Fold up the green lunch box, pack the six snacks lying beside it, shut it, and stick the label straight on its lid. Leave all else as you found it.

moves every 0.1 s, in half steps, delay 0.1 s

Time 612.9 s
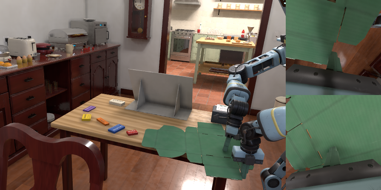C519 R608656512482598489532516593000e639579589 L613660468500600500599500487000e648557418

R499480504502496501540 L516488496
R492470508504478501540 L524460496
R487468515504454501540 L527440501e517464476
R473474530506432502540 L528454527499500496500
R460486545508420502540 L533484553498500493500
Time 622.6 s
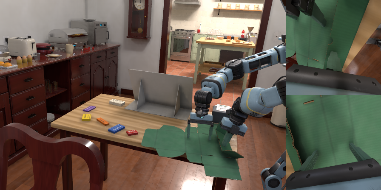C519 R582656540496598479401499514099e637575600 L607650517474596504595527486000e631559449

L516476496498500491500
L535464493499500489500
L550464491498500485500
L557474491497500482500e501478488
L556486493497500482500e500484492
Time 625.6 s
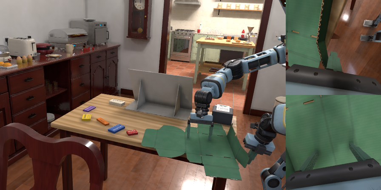C519 R582656540497598479401500514099e636575601 L623654486478596517596525486000e651558416

L441504481
L440498491501500498500
L449492511498500491500
L460488530498500485500
L471486544497500481500
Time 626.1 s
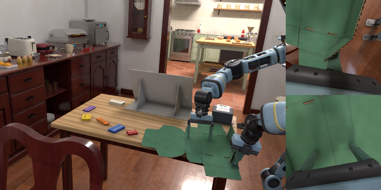C519 R582656540497598479401500514099e636575601 L608653485482597517597520486000e647556419

L481484545496500478500
L492488529496500484500
L497496510
L498502499501500498500
hold
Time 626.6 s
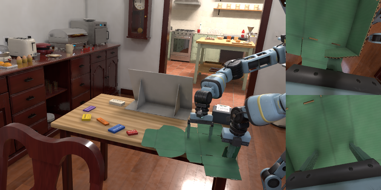C519 R582656540497598479401500514099e636575601 L605650492495599514599507485000e640554428

L498502501
hold
hold
L536496498500500494540e505490491
L569490499497500487540
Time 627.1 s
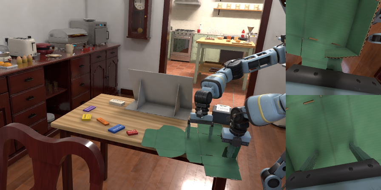C519 R582656540497598479401500514099e636575601 L606650493496599515599506485000e640554428

L549492501499500489540
L513500506500500494540
L495502511499500498540
L491502516500500500526
L493502531
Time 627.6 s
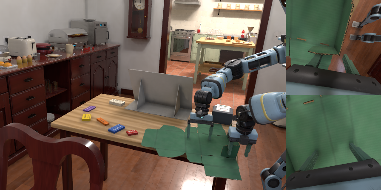C519 R582656540497598479401500514099e636575601 L615649494502599513599500485069e640553427

L498502543
L513502543
L523502536
L517500521
L504500507
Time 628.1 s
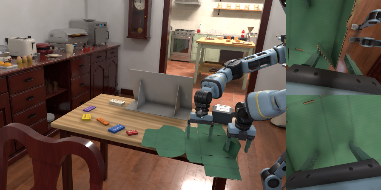C519 R582656540497598479401500514099e636575601 L618649504502599514599500486074e637554433

hold
hold
L491500516500500500460
L486500529500500500460e486498529
L488500521501500498460
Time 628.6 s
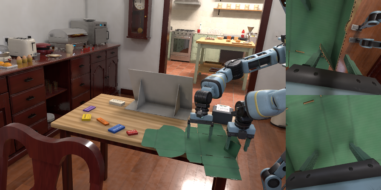C519 R582656540497598479401500514099e636575601 L617648506501599514599501486064e636555434

L494502507501500498460
L498502499500500500460
L499502498500500500472
L496502499
hold
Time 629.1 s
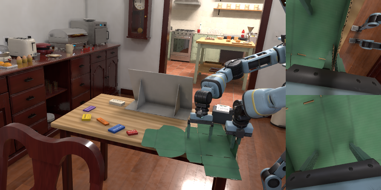C519 R582656540497598479401500514099e636574601 L616648508502599514599500486010e635554437

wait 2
L499498498500500500515
L499490498500500500505
L498470499
L498450501
L496436501
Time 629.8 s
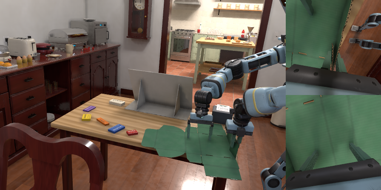C519 R582656540497598479401500514099e636574601 L616645508501599514599501486015e635553436

L492436498499498498500e500458492
L471460486495480496500
L444490472491458495500
L418502460487440494500
L405504452485428496500
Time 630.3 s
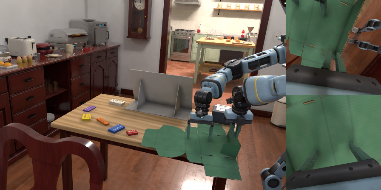C519 R582656540497598479401500514099e636575601 L610633505501599510600499502014e635545434

L400502451484424500500e488498528
L400502451485424502500e484498535
L400504451484424504500e483506539
L402512449484424504500e483516547
L407524453485426508500
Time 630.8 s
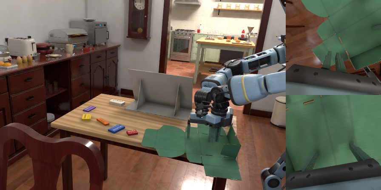C519 R582656540497598479401500514099e636575601 L584633491500600496574503568014e632546442

L418542458487428511500
L449560475487438511500
L476566489488450511500
L492546498494470507500
L496520499
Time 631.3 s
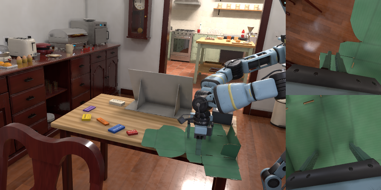C519 R582656540497598479401500514099e636574601 L567644483498599484519516597014e628557457

L498504501499500502500
hold
hold
L494538498500500500486
L492568498
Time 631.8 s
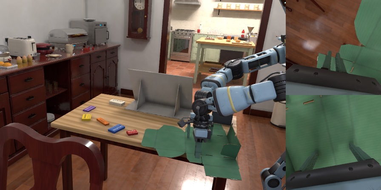C519 R582656540497598479401500514099e636574601 L567646483497598483514517597014e628559458

L496564501
L496538505
L501520513
L501508519
L500500516e498494514
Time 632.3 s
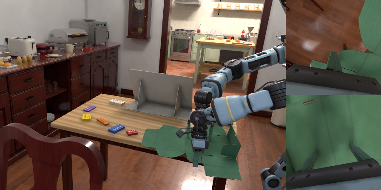C519 R582656540497598479401500514099e636574601 L566659484497598483514517598000e630569465

L499496510501500498500e496490507
L499486510
L499476512
L500464516
L500460523
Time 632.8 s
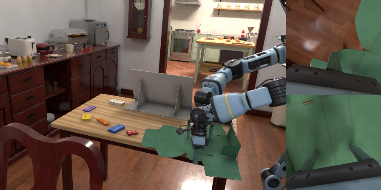C519 R582656540497598479401500514099e636574601 L566655485498598482514518597000e629565465

L500462529509500498500
L501466532515500498500
L501474534517500499500
L501482534519500497500
L502486538522500496500
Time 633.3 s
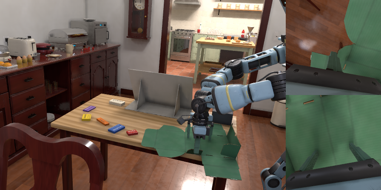C519 R582656540497598479401500514099e636575601 L567645491498599489514511598000e628559460

L503490542522500496500
L504496545522500496500e501500498
L504500545519498497500
L504506545519498497500
L504512545519500497500
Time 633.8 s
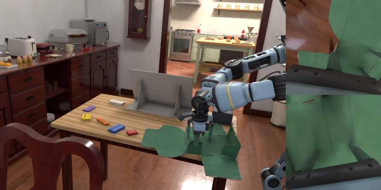C519 R582656540497598479401500514099e636575601 L568642502501600509514491599000e628559459

L505520543519500497500
L503528540519500497500
L503534534513500497500
L502538530
L502538523
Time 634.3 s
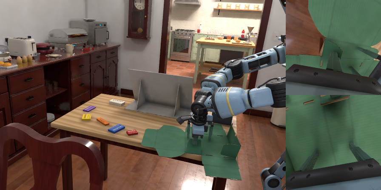C519 R582656540497598479401500514099e636574601 L570647513504597525514474596000e629566462

L500534515
L500526506
L499520504
L499514502
L498510499
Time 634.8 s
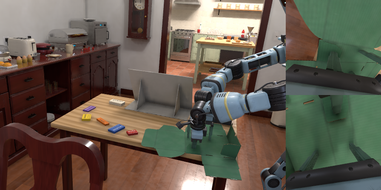C519 R582656540497598479401500514099e636575601 L571654517504597526514474596000e630571468

L498488493496500499500
L495462482492500500500e489462474
L491446464489500501500e488448463
L489446449487500503500
L489442443485500502500
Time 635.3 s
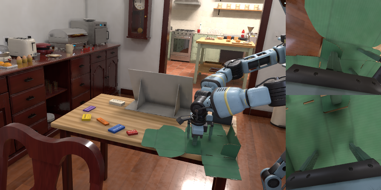C519 R582656540497598479401500514099e636575601 L570647513503598520514479597000e628564463

L489442445485500502500
L491464466489500501500
L497490489
hold
hold
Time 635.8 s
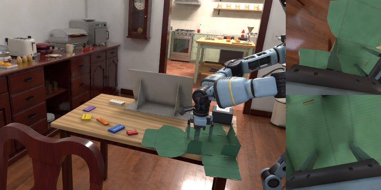C519 R582656540497598479401500514099e636575601 L569636502501599510514490599000e628555456

hold
hold
L509508476496500499500
L522516446492500500500
L532522424487500503500e514482442
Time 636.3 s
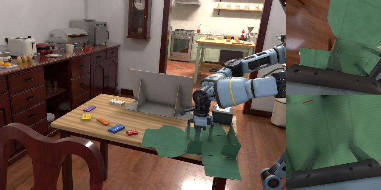C519 R582656540497598479401500514099e636575601 L570636500501600509514491599000e628555454

L537524413485502502500e517480438
L540524409483500501500e521484439
L543526408483500501500e525488441
L541524408483500501500e526490445
L540524409483500501500e527494449
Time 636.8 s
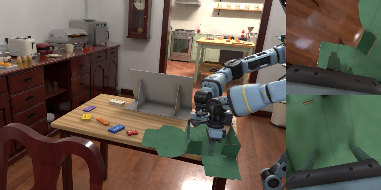C519 R582656540497598479401500514099e636575601 L581642476499600494514506599000e634550437

L534520422485500500500e524494459
L526516439489500501500e519496468
L514512466494500500500
L503506490
hold
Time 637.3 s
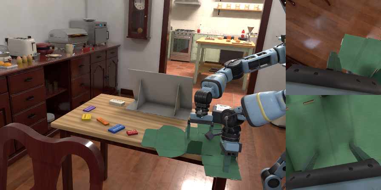C519 R582656540497598479401500514099e636574601 L589646458497599483514517598000e640549427

hold
L496536499
L497568497
L498562499
L497536503e502532507
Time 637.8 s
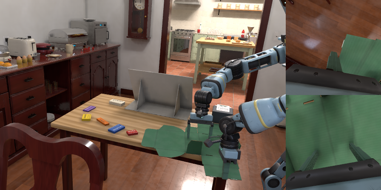C519 R582656540497598479401500514099e636574601 L589656457498598483514517597000e639554429

L500518515e501522504
L502508521
L499500518
L497494510
L497484510
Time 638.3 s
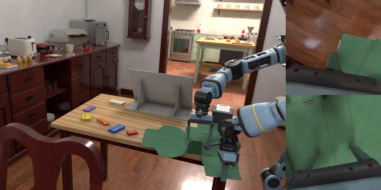C519 R582656540497598479401500514099e636575601 L590659460498598482514518597000e639559431

L497472512
L498462516
L500458523
L500460529509500498500
L500466531513500497500
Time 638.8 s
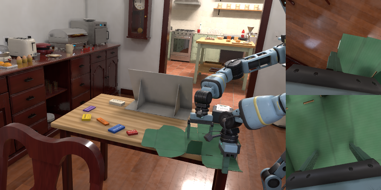C519 R582656540497598479401500514099e636574601 L590649462498598482514518597000e639554429

L499472533515500498500
L499478533515500498500
L501490534515500498500
L500506535513500499500e496502505
L500532535e488514520
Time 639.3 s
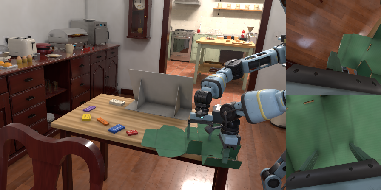C519 R582656540497598479401500514099e636575601 L591643470499600494514506599000e641552426

L501556532e486528527
L502570521
R504526501502500501500 L506578516
L510558517
L512530516
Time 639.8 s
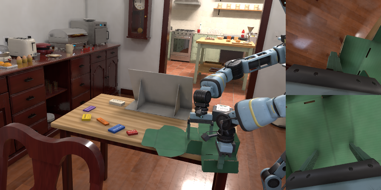C519 R583655538500597478401503514100e636574600 L590656476499600497514503599000e638558433

L513504512
L512488508
R501532513 L510472509
L508462515e497472497
L506460524504502499500
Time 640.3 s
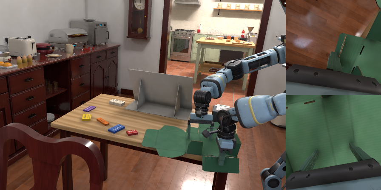C519 R583656538500598478401503514100e636575600 L592651479499600496514504599000e637557433

L504462530507502498500
L501468532505500497500
L500470531
L498460508
L493444479
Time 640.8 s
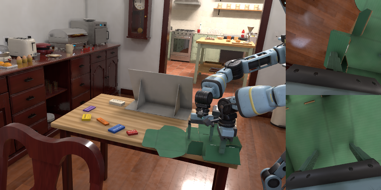C519 R583656539497598479401500513100e636575601 L594641486500600499515501599000e636552433

L490430462e518458466
L491428460e523456463
L494456476e515474477
L496488493
hold
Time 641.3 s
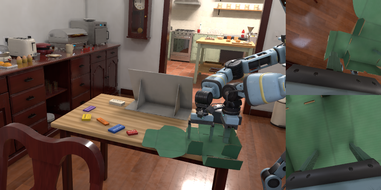C519 R583656539497598479401500513100e636575601 L593625478500600500515500599000e641543425

hold
hold
hold
L496504501
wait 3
R499504510502502499460 L490504528504522499540
R499482510502502499460 L480504557506544500540
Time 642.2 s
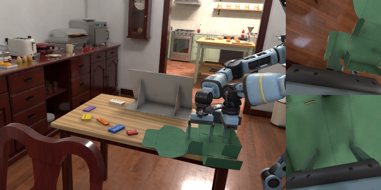C519 R583656539497598479401500513100e636575601 L592625478500600500515500599000e641543426

R498452506501500502460e489464524 L475500580508560500540
R501426502503500505460e487448532 L476500593510572501540
R520412504502500507460e487442546 L475504595512576503540
R538408506504502507460 L473510594511576505540
R563426514504502507462 L473522588510574507536
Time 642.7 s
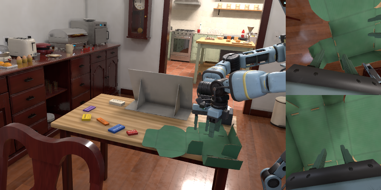C519 R584642540493598481401496514038e634564609 L586626500502600508567493574064e632547440

R588454519504500507500 L480542579510574507500e483538568
R604478521504500507500 L486564558512574510500e491548554
R612492523504500507500 L490582537513574512500e499558539
R616502524506500508500 L496586515512566510500
R614504522506502510500 L499574504510552509500
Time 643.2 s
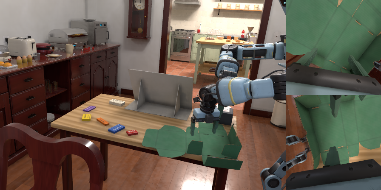C519 R608629546484598485402487514000e635555626 L580639519503599517599495511100e629558457

R614510524504502509500e511508522 L501562498504530507500
R610518523504500507500e507516512 L501554496
R581534517505500505500 L501544498500502500500
R547550509503500505500 L501536498
R520538504 L498520499
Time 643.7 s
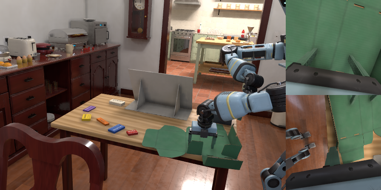C519 R636633552475596489404477514000e638559631 L580655519503598520599500485100e630569461

R506516500
hold
hold
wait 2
R496500501
R494502500
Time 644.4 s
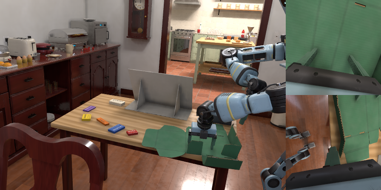C519 R639638552474596489404476514000e639562631 L580655520503598520599500485099e631570462

hold
hold
R498500501
hold
R498518499 L502518499
R499554498 L502524499
